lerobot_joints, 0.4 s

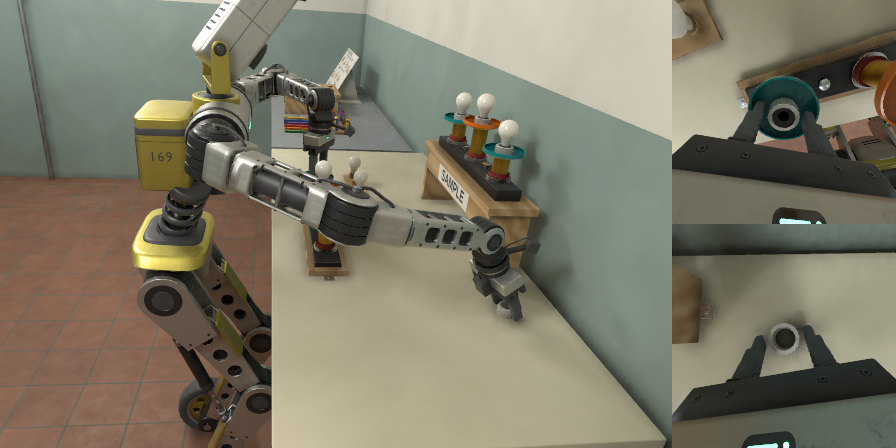R joints 81 41 -95 58 -92 47 3, 658 -307 20, 48 13 -87, 26 -97 0, 53. L joints 95 69 -92 138 -87 91 38, 297 233 114, 0 0 -100, -50 -86 0, 53. Torso joints 375. Base. Camera 153 -1155 618, 13 89 -43, 99 -12 7
{"right_j1.pos": 80.7, "right_j2.pos": 40.6, "right_j3.pos": -95.4, "right_j4.pos": 58.0, "right_j5.pos": -91.7, "right_j6.pos": 46.9, "right_j7.pos": 3.5, "right_grip.pos": 49, "left_j1.pos": 94.8, "left_j2.pos": 69.3, "left_j3.pos": -91.9, "left_j4.pos": 137.9, "left_j5.pos": -86.9, "left_j6.pos": 90.6, "left_j7.pos": 38.4, "left_grip.pos": 48, "t1.pos": 375.4, "forward.pos": 0.0, "left.pos": 0.0, "turn_left.pos": 0.0}

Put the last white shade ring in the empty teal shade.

{"right_j1.pos": 80.7, "right_j2.pos": 40.5, "right_j3.pos": -95.4, "right_j4.pos": 58.0, "right_j5.pos": -91.7, "right_j6.pos": 46.9, "right_j7.pos": 3.5, "right_grip.pos": 49, "left_j1.pos": 94.6, "left_j2.pos": 69.3, "left_j3.pos": -92.0, "left_j4.pos": 138.0, "left_j5.pos": -87.2, "left_j6.pos": 90.4, "left_j7.pos": 38.4, "left_grip.pos": 48, "t1.pos": 375.4, "forward.pos": 0.1, "left.pos": -0.1, "turn_left.pos": 0.0}
